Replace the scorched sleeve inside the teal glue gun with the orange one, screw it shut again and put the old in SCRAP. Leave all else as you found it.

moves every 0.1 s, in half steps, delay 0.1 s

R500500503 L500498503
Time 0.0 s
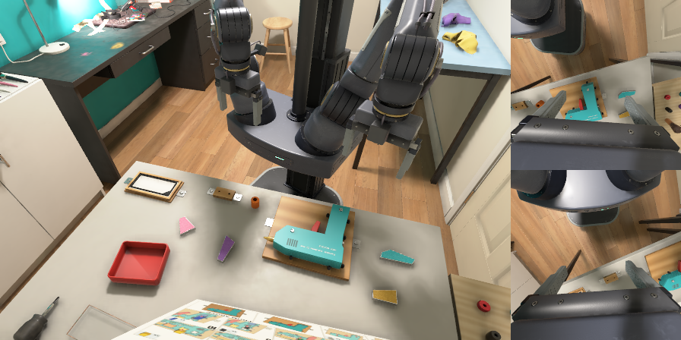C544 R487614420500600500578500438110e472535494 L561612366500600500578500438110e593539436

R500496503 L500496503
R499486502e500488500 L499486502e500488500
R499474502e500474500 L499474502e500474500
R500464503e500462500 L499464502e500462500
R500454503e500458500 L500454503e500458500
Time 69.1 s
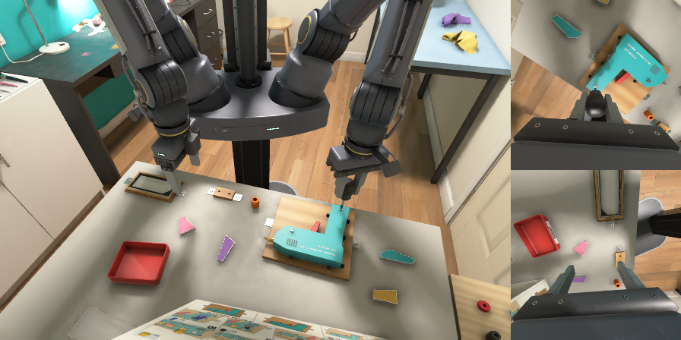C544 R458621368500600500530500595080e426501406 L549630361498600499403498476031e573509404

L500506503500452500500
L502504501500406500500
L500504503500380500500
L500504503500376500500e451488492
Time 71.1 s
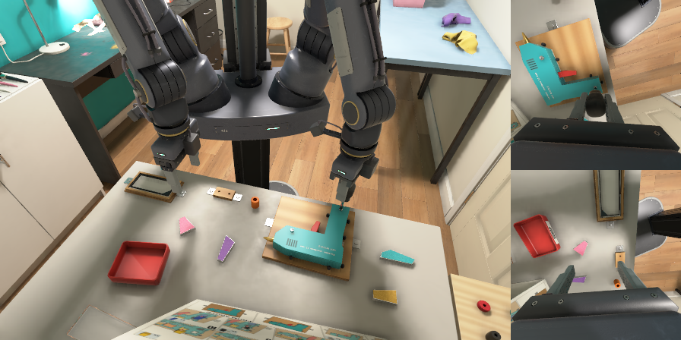C544 R458621368500600500530500595080e426501405 L549631362501600502553498585031e527508400

L500502500500376500500
L500502500499374502500
L500502500500374500500e445534493
L500502500500372500500
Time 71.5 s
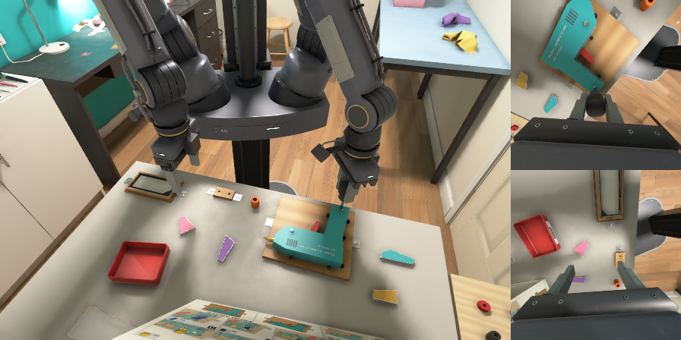C544 R458621368500600500530500595080e426501405 L549631362499600502467498594031e516513399

L502502501500374500500
L502502501500374500500
L502502501500372500500e451542492
L502502501500382500500
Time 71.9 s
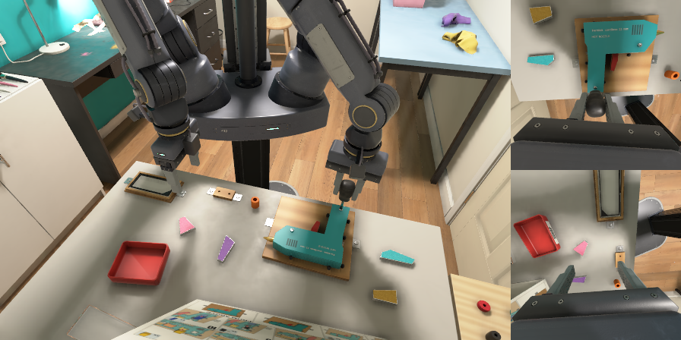C544 R458621368500600500530500595080e426501406 L549631361498600501410498543031e506519398

L500494503500424500500
L499486502500476500500
L499486502500544500500
L499490502500594500500
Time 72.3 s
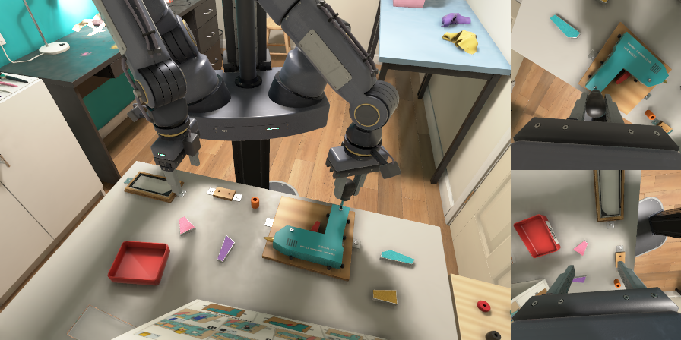C544 R458621368500600500530500595080e426501405 L549630361498600499403498478031e500523398

L500496503500618500500e538470504
L499496502500622500500
L498496503500626500500
L499496504500626500500
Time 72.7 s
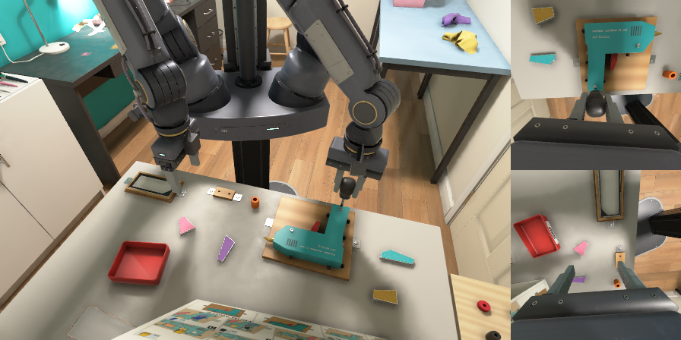C544 R458621368500600500530500595080e426501406 L549629361498600501415498552031e507517400

L501496506500624500500
L501496506500622500500
L500496503500624500500e548476507
L500496503500626500500
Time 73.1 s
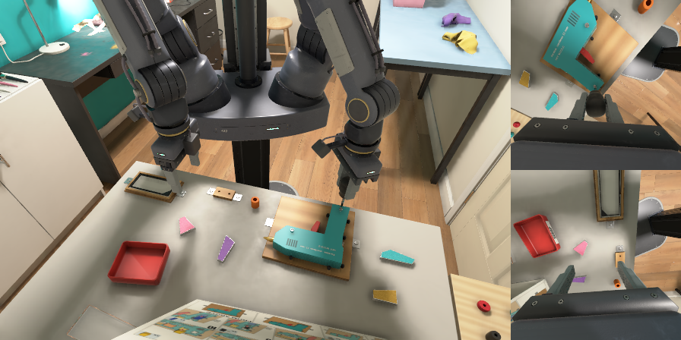C544 R458621368500600500530500595080e426501406 L548628362500600502487498599031e518510402

L500496503500624500500
L502496504500622500500
L502496504500624500500
L502496504500624500500
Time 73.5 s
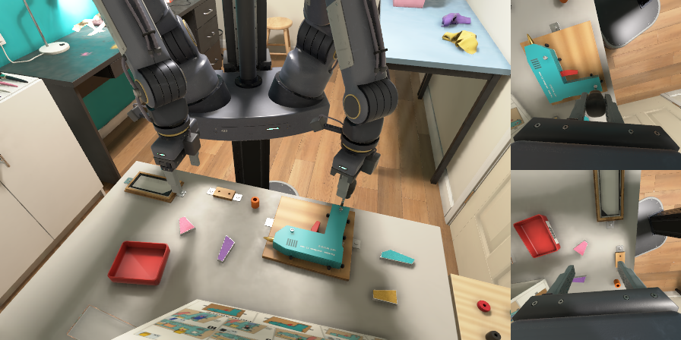C544 R458621368500600500530500595080e426501406 L549628362502600501570498571031e529505403

L503496502500622500500
L503496502500622500500e549494505
L503496500500624500500
L502496501500622500500
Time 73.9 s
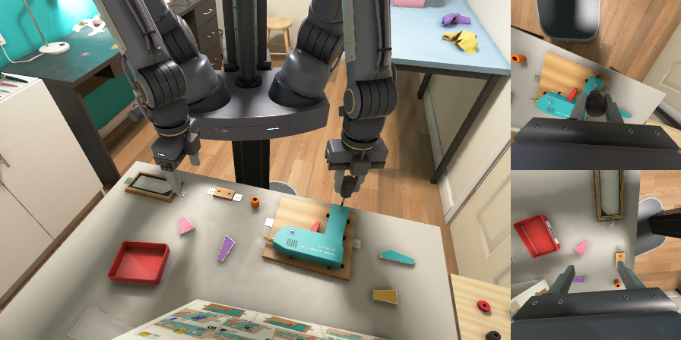C544 R458621368500600500530500595080e426501406 L549627362502600500599498489031e541503405

L503496500498624499500
L502496501498622499500
L500496500500624500500
L500496500500622500500
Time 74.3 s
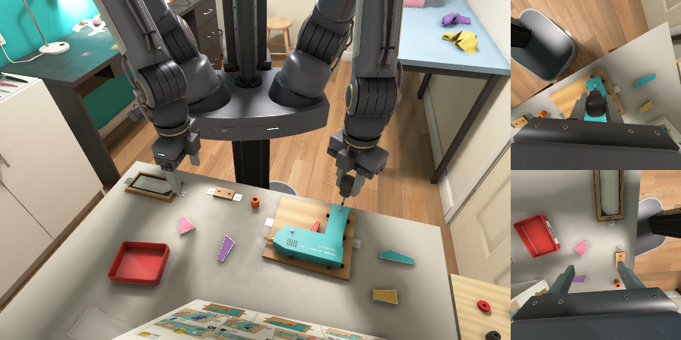C544 R458621368500600500530500595080e426501406 L550627362501600498553497415031e552502406

L501496498500624500500e544508502
L498496499500622500500
L497496500500624500500
L499496502500624500500
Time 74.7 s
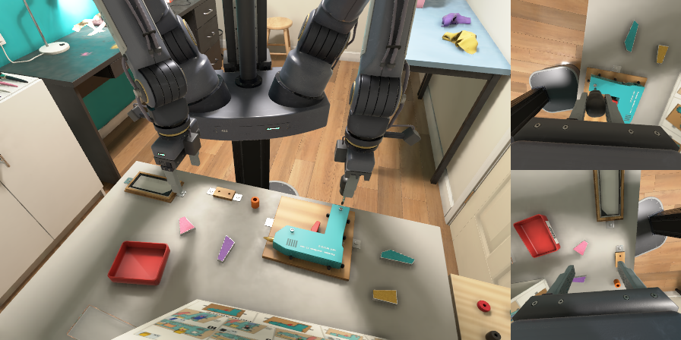C544 R458621368500600500530500595080e426501405 L549626361499600498468498405031e562504407

L499496502500626500500
L497496500500614500500
L497496500499576502500
L499498502499530502500
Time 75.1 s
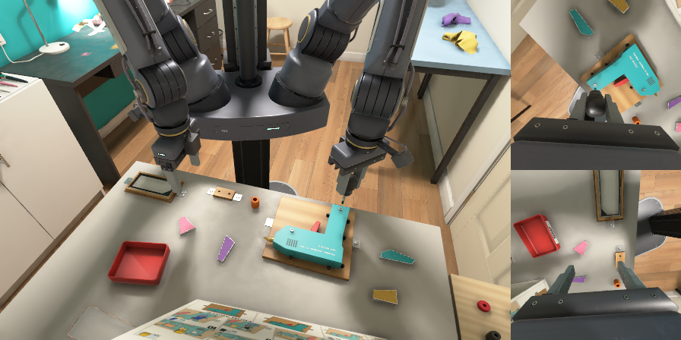C544 R458621368500600500530500595080e426501405 L549626361498600500407498464031e571507407

hold
hold
L499510502498500499500
L499520502
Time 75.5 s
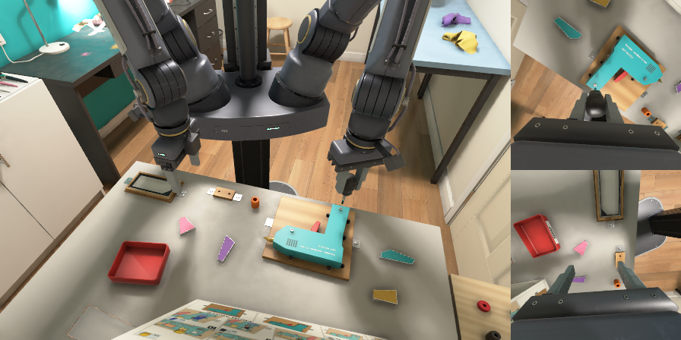C544 R458621368500600500530500595080e426501405 L549626361497600499403497476031e572507407

L499520502
L500516503
L500512503
L500510503500492500500
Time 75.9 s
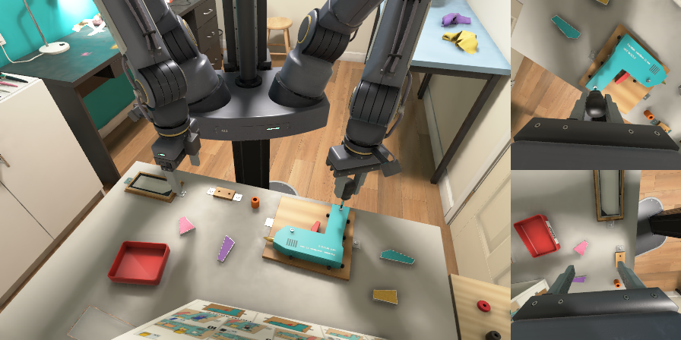C544 R458621368500600500530500595080e426501405 L549630361498600499403498477031e572509404

L500504503500450500500e475496493
L500504503500404500500
L500504503500382500500
L500502503500378500500
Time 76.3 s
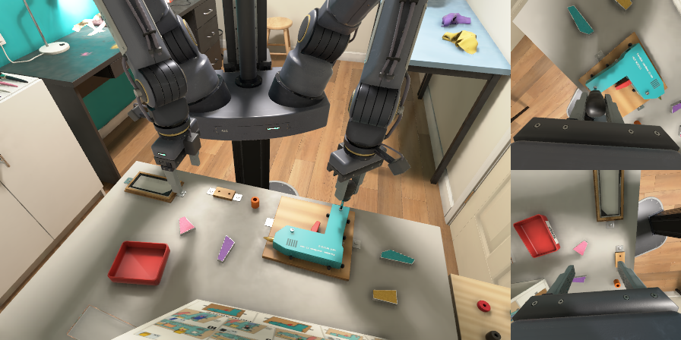C544 R458621369500600500530500595080e426501405 L549631361498600498416498445031e568508404

L500502503500374500500
L500502503500374500500
L500502503500372500500e443494491
L499502504499374502500
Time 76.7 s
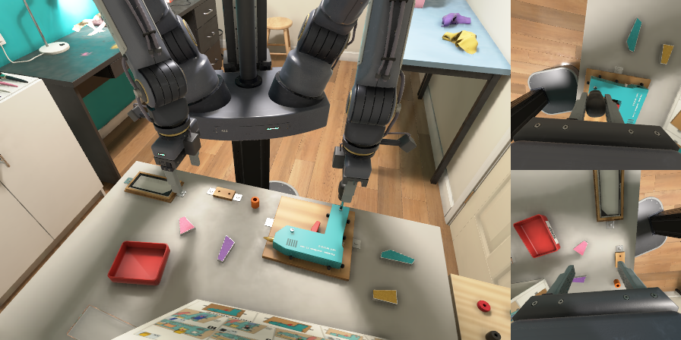C544 R458621369500600500530500595080e426501405 L550631362501600498489498401031e558505403

L499502504500372500500
L498502503500374500500
L498502503500374500500e439504490
L498502503500374500500
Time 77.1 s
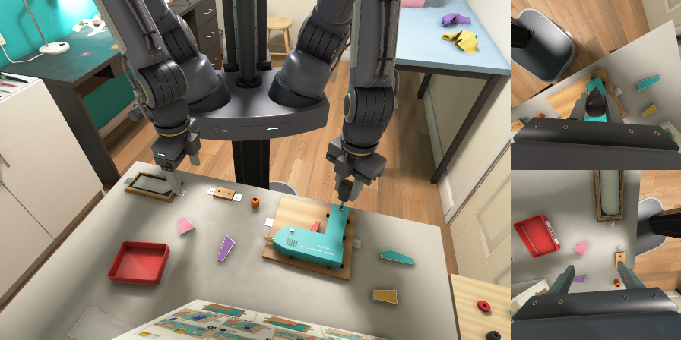C544 R458621368500600500530500595080e426501405 L550631362502600499571498430031e547504402

L498502503500374500500
L498502503500372500500
L499502502500376500500
L497502500500374500500e439518490
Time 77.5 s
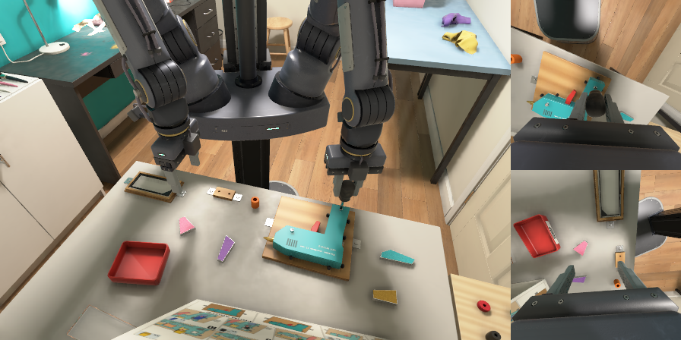C544 R458621368500600500530500595080e426501405 L549631362502600500600498501031e536505402

L497502500500372500500
L497502500498376499500
L499502502500374500500
L500502500500372500500
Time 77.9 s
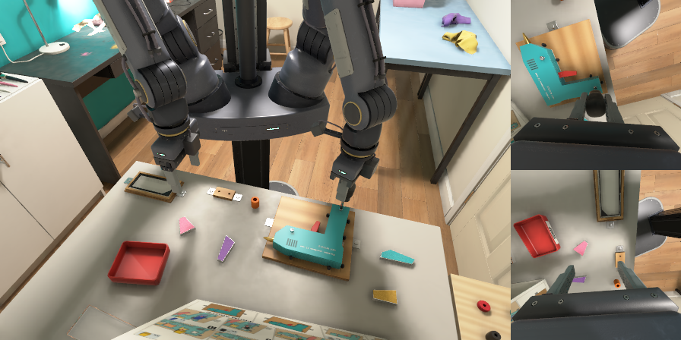C544 R458621368500600500530500595080e426501406 L549631362501600502553498585031e524509400

L500502500500376500500e443532488
L500502500500376500500
L500502500500374500500
L500502500500374500500
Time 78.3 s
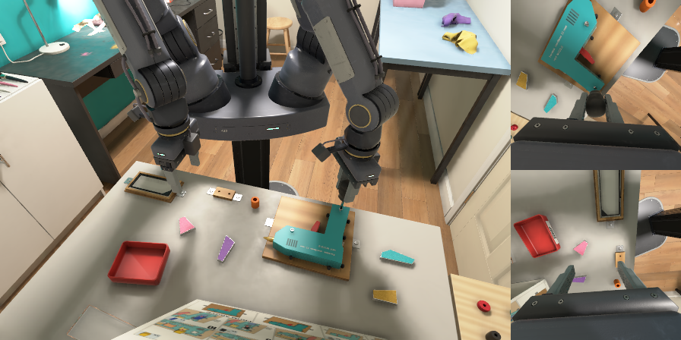C544 R458621368500600500530500595080e426501405 L549631362499600502466498594031e513514399

L500502500500372500500e448542492
L502502501500374500500
L502502501500376500500
L502502501500382500500
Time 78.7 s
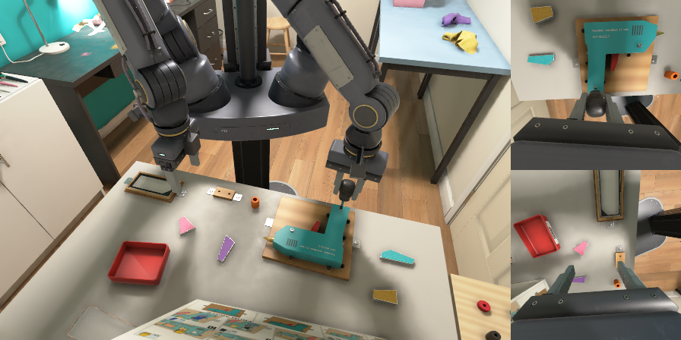C544 R458621368500600500530500595080e426501406 L549631361498600500405498532031e504521398

L502494501500424500500
L499486502500478500500
L499486502500538500500e503488505
L498490503500582500500e519478505
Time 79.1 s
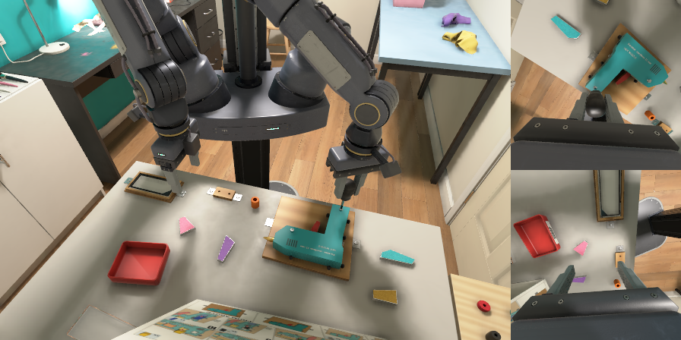C544 R458621368500600500530500595080e426501406 L549630361498600499403498477031e499524399

L499494502500604500500e532470505
L499494502500610500500
L500494503500608500500
L499494504500610500500
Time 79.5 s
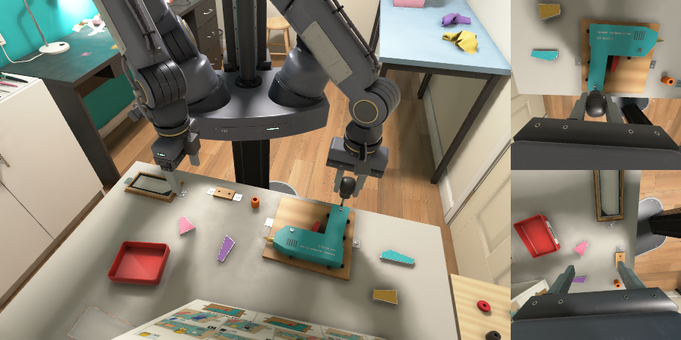C544 R458621368500600500530500595080e426501406 L549628361498600500406498535031e504519400

L499494504500608500500e538472507
L500494503500606500500
L500494503500610500500
L500494503500610500500
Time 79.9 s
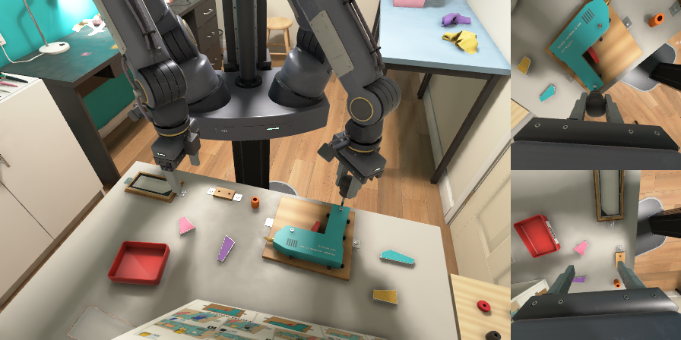C544 R458621368500600500530500595080e426501406 L548627362499600502467498594031e513512401

L501496506500606500500
L502496504500610500500
L502494504500610500500e542482508
L500494503500608500500
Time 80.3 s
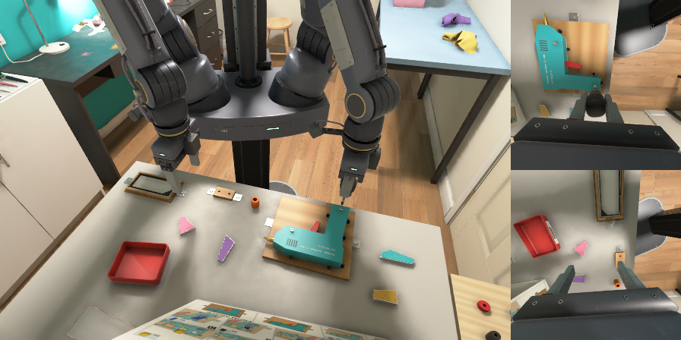C544 R458621368500600500530500595080e426501405 L549627362501600502534498594031e523507403

L500494503500606500500
L503494502500598500500
L503496502500564500500
L500498503
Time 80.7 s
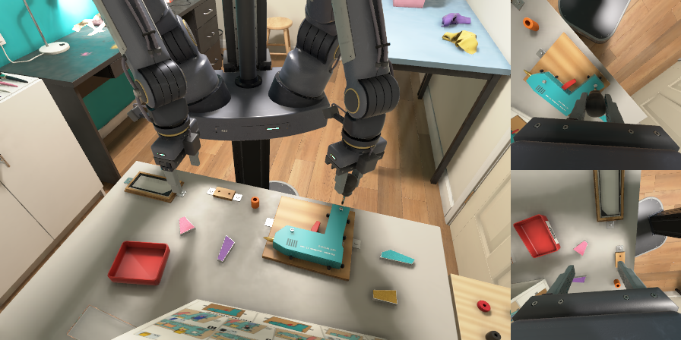C544 R458621368500600500530500595080e426501405 L549626362502600501594498535031e533503405

hold
hold
L500508503500500500500
L500520503
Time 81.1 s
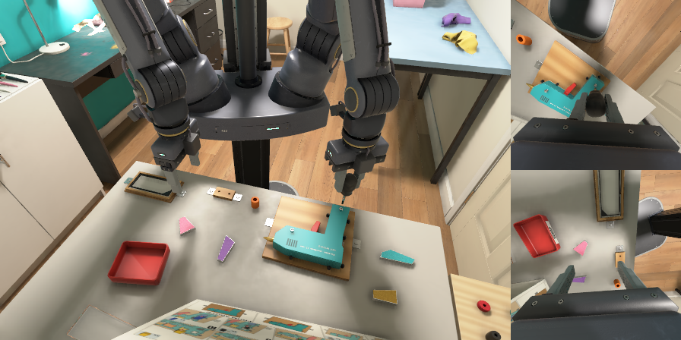C544 R458621368500600500530500595080e426501405 L549626362502600501597498524031e534503405

L500522503
L500516503
L500512503
L502510501500492500500
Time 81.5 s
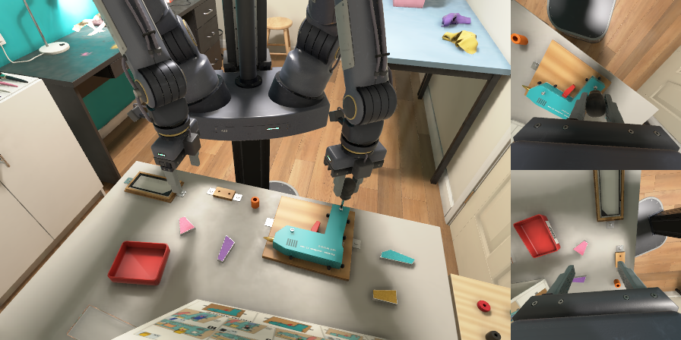C544 R458621368500600500530500595080e426501405 L549630362502600501597498523031e534505402

L499504502500456500500
L499502502500416500500
L497502500500394500500
L497502500500390500500e445520490
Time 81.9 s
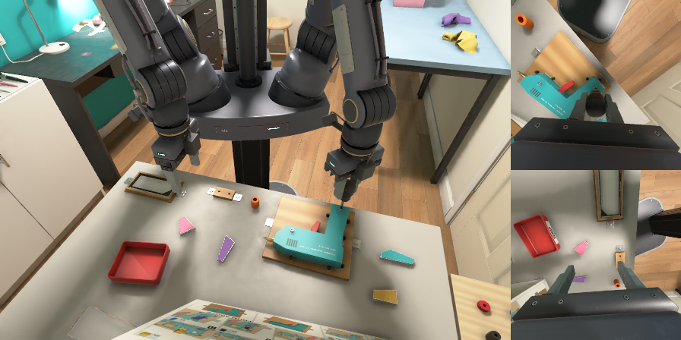C544 R458621369500600500530500595080e426501405 L549631362502600501590498543031e531506401

L500502500500388500500
L500504500500388500500
L500504500500388500500
L500504500498388499500
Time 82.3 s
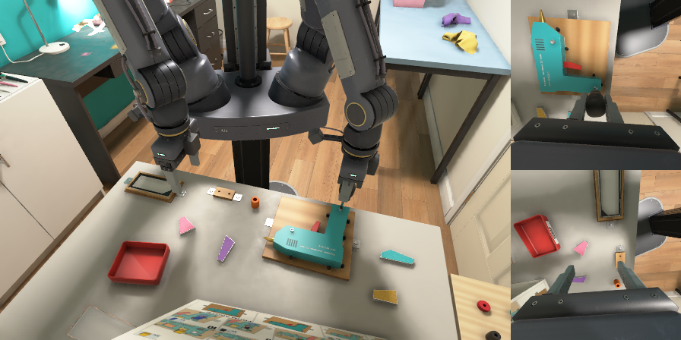C544 R458621368500600500530500595080e426501405 L549631362500600502534498594031e521510400

L500504500500386500500e445532493
L500504500500390500500
L500504500500390500500
L502504501500390500500
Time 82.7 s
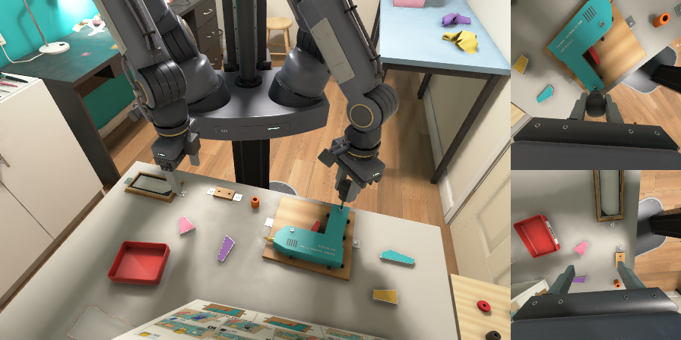C544 R458621369500600500530500595080e426501405 L549631361498600501456498590031e511515399

L502504501500388500500
L502504501500386500500e458538492
L502504501500388500500
L503504502500394500500
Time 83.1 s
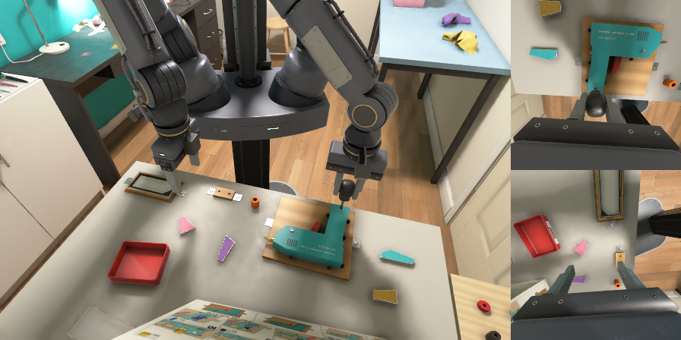C544 R458621368500600500530500595080e426501405 L549631361498600500403499523031e503521398

L500504503500434500500
L500504503500472500500
hold
hold
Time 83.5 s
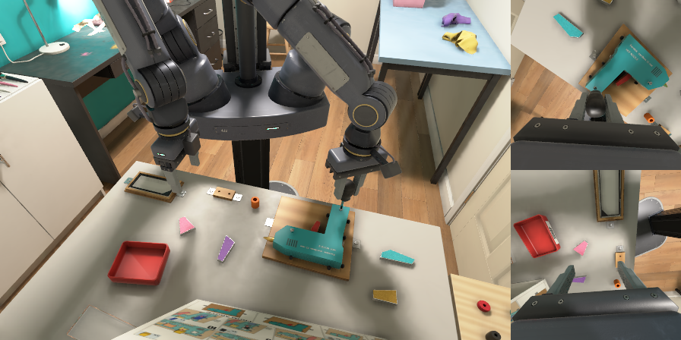C544 R458621368500600500530500595080e426501405 L549631361499600499404499473031e498526398

L500486503e496500505
L504470501e497492510
L516458495e507486508
R503498502 L533460487e522488494
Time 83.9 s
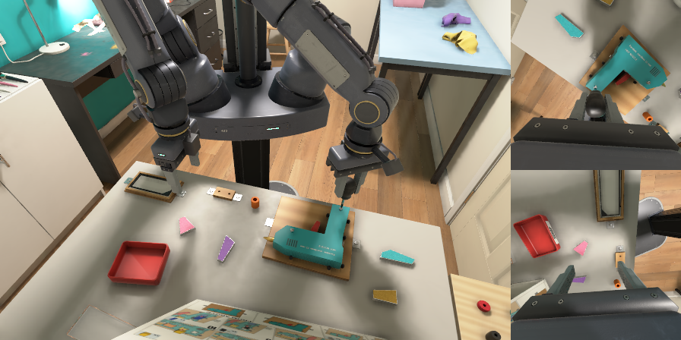C544 R458621368500600500530500595080e426501405 L550628361499600499404499473031e497525399

R514502498 L558466474e540496475
R529506489 L578474465e556502457
R556510477 L592482460e569508447
R580514469 L600484456e576514445
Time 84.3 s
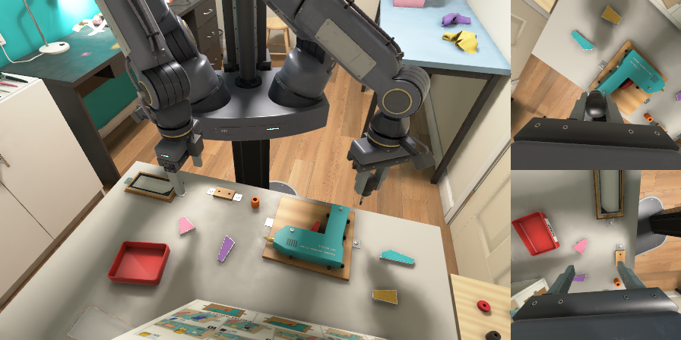C544 R460622367500600500530500595080e428502404 L560621356499600499404498473031e505523395

R599518461 L603484453e581520449
R606520458 L597486457e579522455
R607520457 L575490469e561518467
R607520457 L549492480
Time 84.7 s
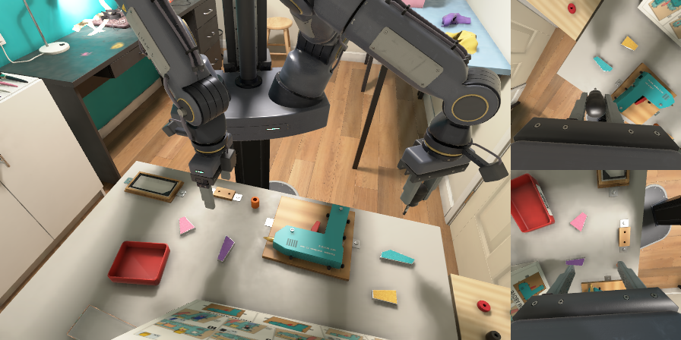C544 R479626359500600500530500595080e441507393 L581618346498600499404498473031e521527384

R607522457 L523494490
R607522457
R599522461
R591522465
